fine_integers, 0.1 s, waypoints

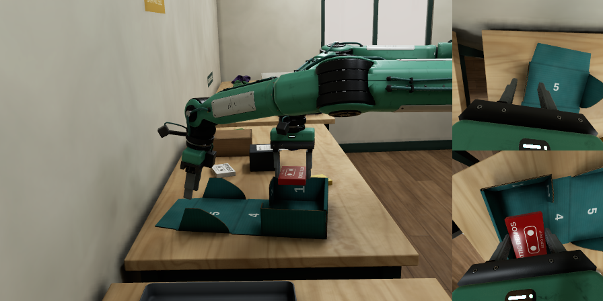R 583 54 933, 0 0 -100, 100 0 0, 70. L 832 164 921, 24 -4 -97, -1 -100 4, 45. Base. Camera 488 1194 1316, 23 -94 -26, -97 -22 -5
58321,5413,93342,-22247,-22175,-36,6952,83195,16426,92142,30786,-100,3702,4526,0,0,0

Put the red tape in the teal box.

58337,5368,87638,-22249,-22176,-32,6344,83197,16438,92146,30802,-103,3702,4526,22,-30,0
